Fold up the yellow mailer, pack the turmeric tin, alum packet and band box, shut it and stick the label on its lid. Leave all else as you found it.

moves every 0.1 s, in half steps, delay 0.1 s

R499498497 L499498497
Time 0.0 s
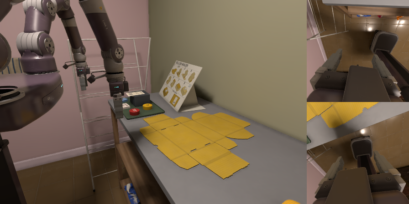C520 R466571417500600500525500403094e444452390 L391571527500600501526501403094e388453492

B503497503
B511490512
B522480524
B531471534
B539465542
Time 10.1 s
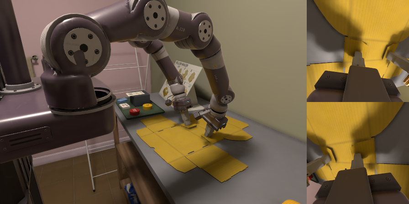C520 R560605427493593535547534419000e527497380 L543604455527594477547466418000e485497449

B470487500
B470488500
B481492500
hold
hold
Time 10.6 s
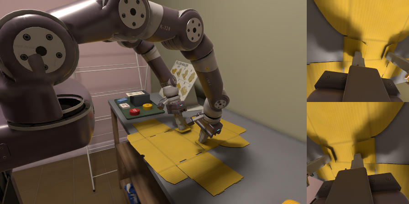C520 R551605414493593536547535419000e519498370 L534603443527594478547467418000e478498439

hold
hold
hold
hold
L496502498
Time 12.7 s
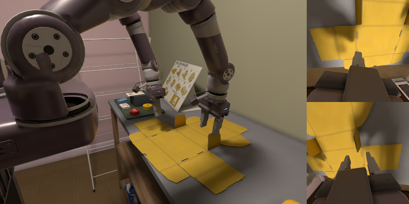C520 R549585403498599513550512415057e512473370 L502585437513598486529483406000e465466432

R432514521483498497500 L421514426506522506500
R443528518484500498500 L425522427504522504500
R464550512490500498500 L430538432506522503500
R486564505 L436550439504520502500
R496560501500500500500 L448550448504518502500
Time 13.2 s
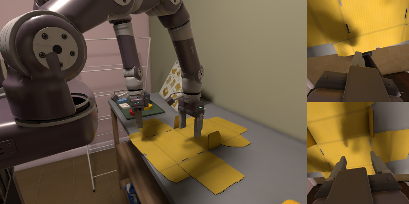C520 R535593408500600500551500414075e507480380 L482593418507599490509489401000e459470419

R499544499 L461540459503514500500
R499524499 L475522477
L489504491500502500500
R499498499
hold
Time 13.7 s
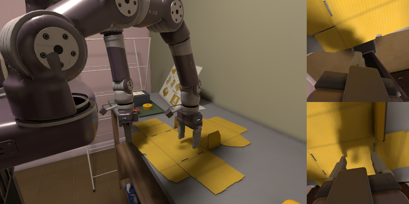C520 R535601408500600500551500414075e508485381 L475600411506599491501491400000e456475414

R500500497 L500502500
R502512496 L500512500
R502526496 L500524497
R500528497 L500530497499500501500
R500520497 L500530497
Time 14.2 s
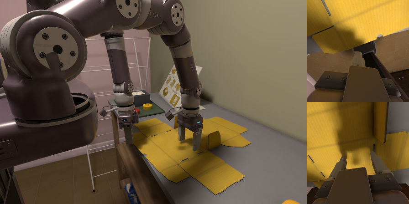C520 R535605407500600500551500414075e509489381 L475604411505599491501491400000e457480414

R499518499 L501528499
R499518499 L501526499
R497520497 L501516499
hold
hold
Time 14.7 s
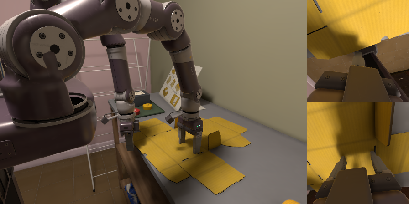C520 R536607407501600500551500414075e509491381 L476610411505599491501491400000e458485414

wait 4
L501498501
hold
hold
hold
L510496504
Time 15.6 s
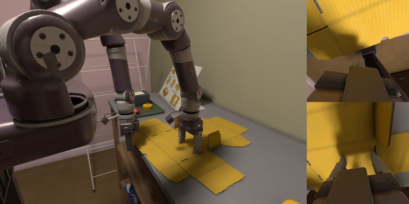C520 R536607407500600500551500414075e509491381 L476610411505599491501491400000e458485414

L517490509
L517476509
L514460509
L521448510497500497500
L531444515496500496500
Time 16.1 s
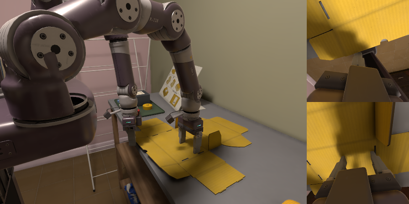C520 R536607408501600500551500414075e509491381 L479602413505599489501489401000e460478417

L543444522494500494500
R493520496 L553450527494500494500
L563462531497500494500
L568476534497500494500
L571496537494502494500e525512532
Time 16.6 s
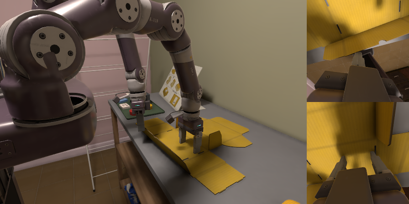C520 R536607408501600501550500414074e509491381 L491590420508599485501485401000e463469423

L567512538492500494500e525528535
L557528534e529542528
L547540529
L536544521
L522542515
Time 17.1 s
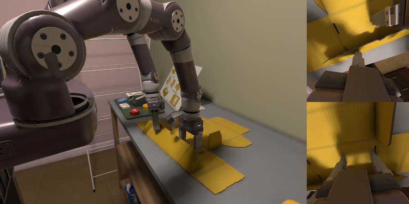C520 R536607408501600500550500414074e509491381 L505597428510598481501481402000e471479429

L510530507
hold
L503516503
hold
hold
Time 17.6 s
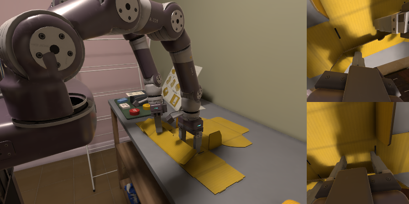C520 R536607408501600501550500414074e509491381 L507599429511598481500481402000e471481430

hold
hold
hold
L499506501
L490484498501504501500
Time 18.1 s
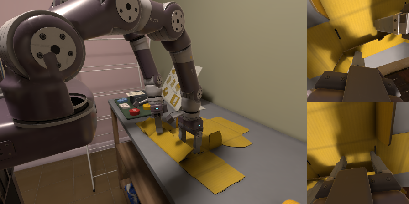C520 R536607408501600501550500414074e509491381 L507600429511598482501481402000e471482430

L480460494
L462454484500502500500
L446462472
L433482464500498503500
L430500467500492503500
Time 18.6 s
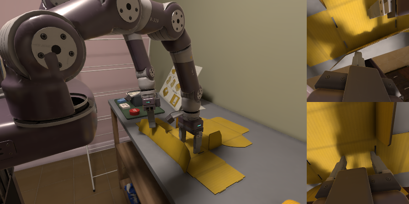C520 R536607408501600500550500414074e509491381 L495591424511598482499482402000e464471426

L444510487498482504500
L462516509496472507500
L473522521496466507500
L477526525497464506500
L479528531498464504500
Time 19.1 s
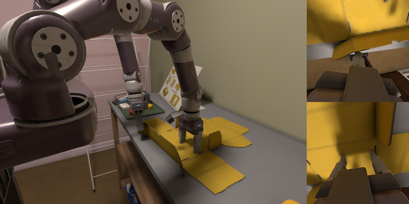C520 R536607408501600500551500414074e509491381 L485596426511598482526479406000e459474429

L482530534498466504500
L485528531497470503500
L488524522499476501500
L494512511501488501500
hold
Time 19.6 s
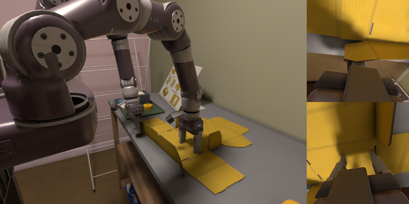C520 R536607408501600500551500414074e509491381 L481602433513598483548479415000e457479434

L500500500
L500500500500500500500
L501500504
L511508520501500499500
L522516537503500497500
L539512543
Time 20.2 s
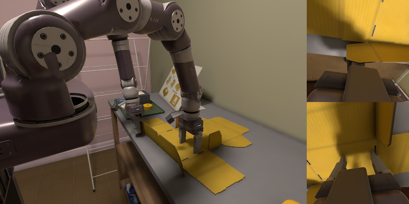C520 R536607408501600500551500414074e509491381 L483604436513598484548479415000e458482437

L553504541
L563500526
L566500506499500501500
L566498482498500504500
L557498465497500506500
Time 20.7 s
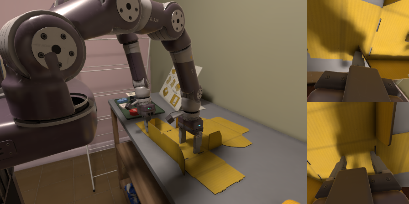C520 R536607408501600500551500414074e509491381 L498605442512598483548479415000e470484439

L541498447497502506500
L524498438497502506500
L507498444496500504500
L494500456497500503500
L492500474
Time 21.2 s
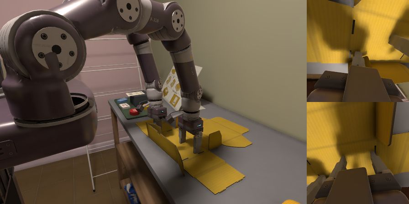C520 R536607408501600500551500414074e509491381 L505605428507598480548480415000e476485430

hold
L500500500497500500500
L500500500
hold
hold
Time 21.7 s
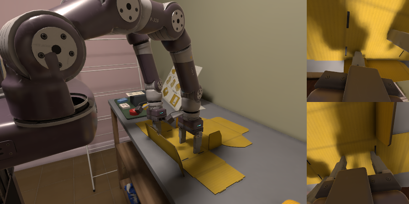C520 R536607408501600500551500414074e509491381 L505605426507598479548479415000e475485430

hold
L499500499
L497500497
hold
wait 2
L505500528501500499500
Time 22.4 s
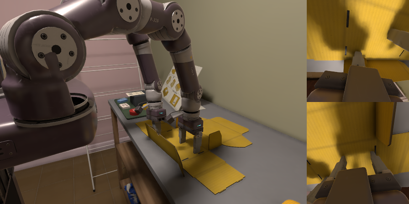C520 R536607408501600500551500414074e509491381 L504605426507598479548479415000e475485430

L506500558503498494500
L486500572504498493500
L470498573507498493500
L506494564507500499500
R494514494 L557492548510500507500
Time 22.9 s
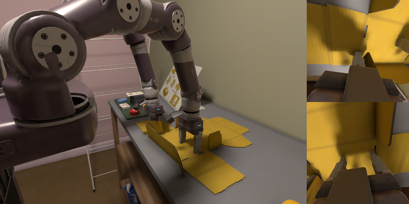C520 R536607408501600500551500414074e509491381 L502605442511598483548479415000e471485440

R497488494500502503500 L576494508514500512500
R496458490500504503463 L570496464518500510540
R488424473504502502500 L551494432520500509540
R473414448508500503460 L533496422517500509540
R463416435511500506465 L518506441511500506540
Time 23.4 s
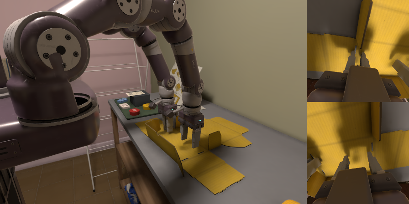C520 R535596404499600502549503413033e508476376 L519604437502600496549496413043e482488426

R458428432510500507467 L509518469504500502533
R447454432510500507500 L502524490
R434480428511500509500 L500524500
R427498423512500510500 L496522501
R431514425511500509500
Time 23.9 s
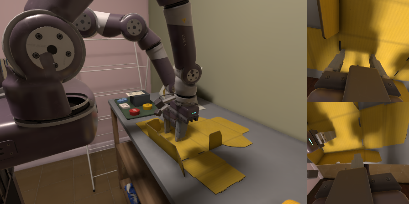C520 R520583385493599514549515414000e503461360 L522606430501600500549500413076e483492423

R460548441507500504500
R490580460504500502500
R505586473
R508570482501500499500
R504538490500500497500
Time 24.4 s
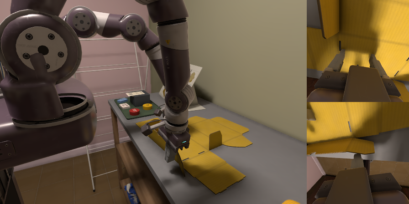C520 R513600372491598519548521415000e503478352 L522606430501600500549500413076e483491423

hold
hold
hold
hold
hold
R503502503
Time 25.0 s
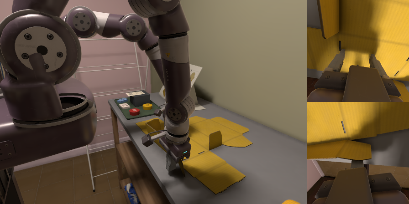C520 R513602371492598519548521415000e503479352 L522606430501600500549500413076e483492423

R504502504
R504500504
hold
hold
R526508498501500499500
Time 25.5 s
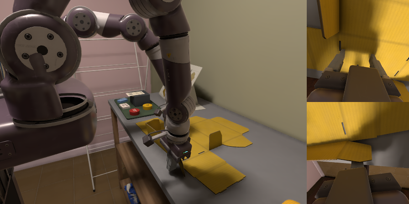C520 R514603372492598519548521415000e503479352 L522606430501600500549500413076e483492423

R551516496503500497500
R565516504
R570510516500500497500
R561504535499500499500
R547498555499500501500
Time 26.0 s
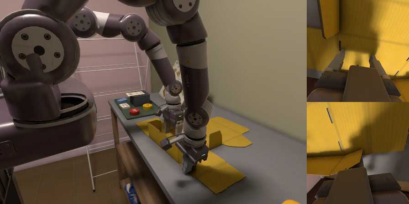C520 R530606375493598520549521415000e513484354 L522606430501600500549500413076e483492423

R524498568497500503500
R502498572496500504500
R479498567496498507500
R459500556497498508500
R454500538
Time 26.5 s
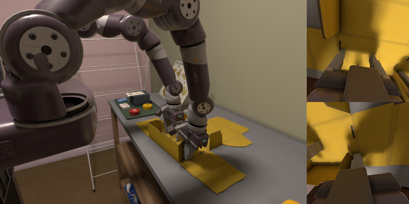C520 R528606392487598516549520415000e513485367 L522606430501600500550500413076e483492423

R458500520500500503500
R474498508
R493500501
R520500495
R541500485501500499500
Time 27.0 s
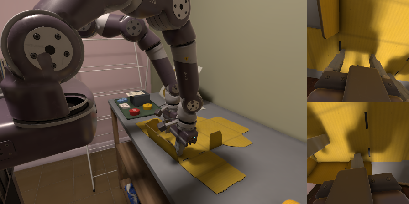C520 R524606394486598516548521415000e511485369 L522606430501600500550500413076e483492423

R549500470503502494500
R544500456504502493500
R531500451504502493500
R515500455502502493500
R508500473
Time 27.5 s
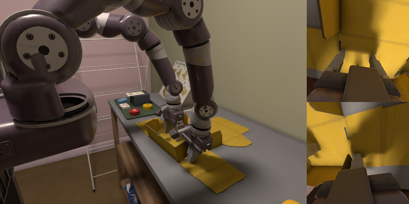C520 R534606383492598520548521415000e515485359 L522606430501600500550500413076e483492423

R502500493
hold
hold
hold
hold
R500500500
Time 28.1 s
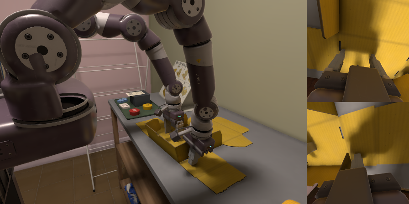C520 R534606381492598519548521415000e516485359 L522606430501600500550500413076e483492423

hold
hold
R499500501
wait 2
R518476508496500498500
R538452516490500498510
R553438527485498495507
R561434538483498494508
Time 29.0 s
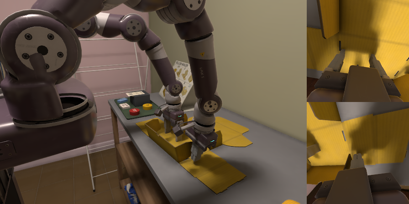C520 R539599384493599515549516414009e517478362 L522606430501600500550500413076e483492423

R565438554483500491500
R565450565486502488518
R569466572490502487500
R573480574496500490503
R565494562500500492500
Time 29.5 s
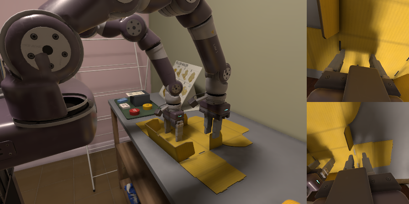C520 R558586400503600503549501413030e516481371 L522606430501600500550500413076e483492423

R553500549503500494500
R530502529
hold
hold
hold
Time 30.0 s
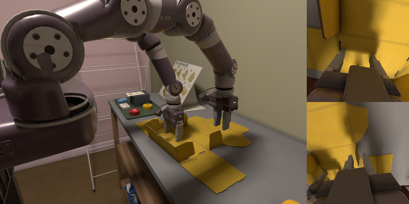C520 R567585408505600503549500413030e518488373 L522606430501600500550500413076e483492423

R503516503501500499497
R503532503500498500494
R503540503500498500500
R503536503
R500520503
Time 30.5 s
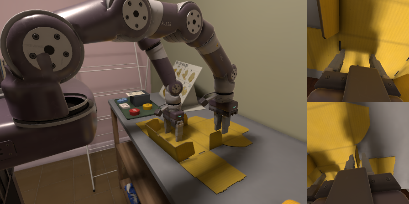C520 R568592409506600504550500414024e519495374 L522606430501600500550500413076e483491423

R500506503
hold
R500500500500500500476
hold
hold
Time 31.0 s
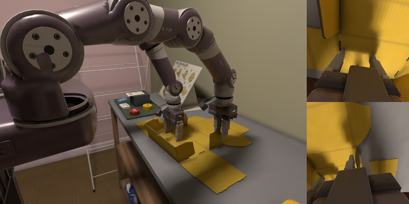C520 R568594409506600504550500414009e519496374 L522606430501600500550500413076e483492423

hold
hold
hold
R486488491499500499507
R471476481
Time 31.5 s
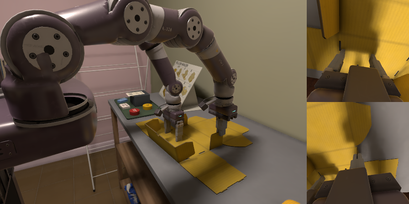C520 R567593409508600505550501413002e518493373 L522606430500600500549499413076e483491423

R457470475497498503500 L493522501
R451474472497498503507
R448482472
R448492472
R447502470 L494522503500496500500
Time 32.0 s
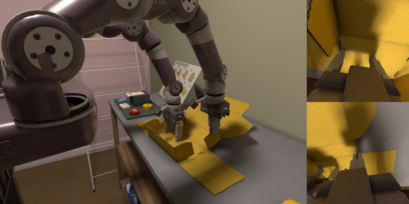C520 R556588402510599506549500413003e514479371 L522606430500600500548500412076e483491423

R446510469497498503500
R447520470
R447530470
R448544472496496507507
R453556473496494507500
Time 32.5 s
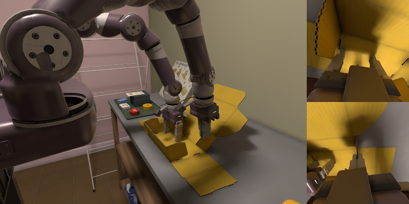C520 R546589396512599507548501412005e510473370 L521606430501600500549500413076e483492423

R465566481
R486558494
R494552497
R497552497
hold
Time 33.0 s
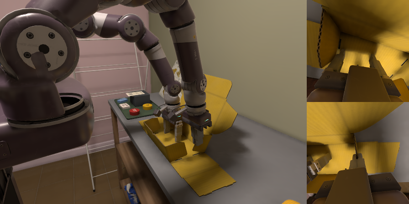C520 R541593393513599509550501413004e510475370 L521606430501600500549500413076e483493423

R510506504499500501500 L508506503499500501500
hold
R507506504
hold
R494506497500498500507 L494506500
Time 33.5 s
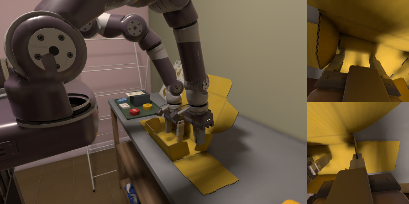C520 R543593394512599509549501413003e510474370 L523606431501600500550500413076e483492423

L494506500500500500500
hold
R496504498497500500500
R496506498496504501507 L494508500500502500500
R493506501494512503500 L494512500500506500500
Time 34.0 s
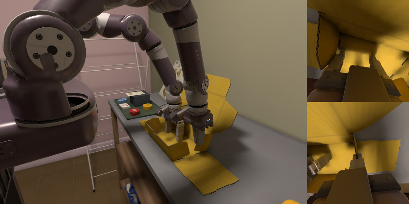C520 R542594394512599509548502412003e510474370 L523606431501600500550500413076e483491423

R489510500494516503500 L493518498500508503500
R484516498496512504500 L493524498500510503500
R480522494494506506500 L492526500500510503500
R478532488494502508500
R476540487
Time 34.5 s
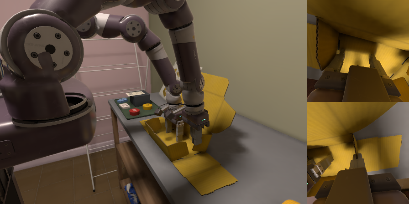C520 R539594394513599506540500408003e508475371 L523606431501600500546500411076e483493423

R480546488494500508500
R494542494
R501536499
R504530499
hold
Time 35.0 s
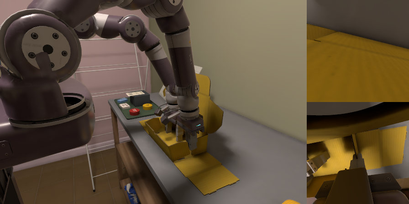C520 R535598393512599505541500409003e508478372 L523606431501600500546500411076e484493423

hold
R504518499 L489502500500506503488
R503516497 L487476501500508503479
R499516496 L494440506
L493416504500506500490
